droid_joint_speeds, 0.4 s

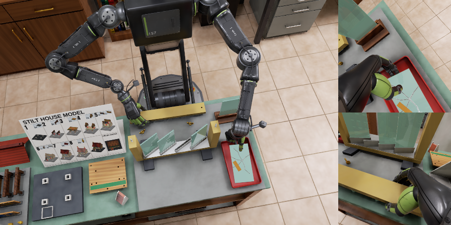R joints 44 65 -98 123 -15 -35 123, 352 -155 802, 5 51 -86, 100 -1 5, 51, tips 14 13 124, 21 80 125, 4 80 125, -12 78 122, -28 79 109. L joints 74 25 -95 47 87 -78 -155, 604 273 823, 52 7 -85, 85 1 52, 29, tips 15 -26 124, 24 -69 126, 6 -71 124, -10 -41 63, -21 -39 57. Torso joints 459. Base. Camera 982 -51 2107, -43 1 -90, 16 99 -6

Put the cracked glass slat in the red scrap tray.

[0.01, 0.00, 0.00, 0.01, 0.01, 0.00, -0.01, 0.62, 0.000, 0.000, 0.000, 0.000, 0.000, 0.000, 0.000, 0.000, 0.000, 0.000, 0.000, 0.000, 0.000, 0.000, 0.000, 0.35, 0.22, -0.04, 0.36, 0.17, -0.29, 0.21, 0.74, 0.000, 0.000, 0.000, -0.003, 0.005, -0.003, 0.000, 0.010, 0.001, -0.001, -0.001, 0.005, -0.001, 0.000, 0.005, -0.003, 0.000, 0.000, 0.000]
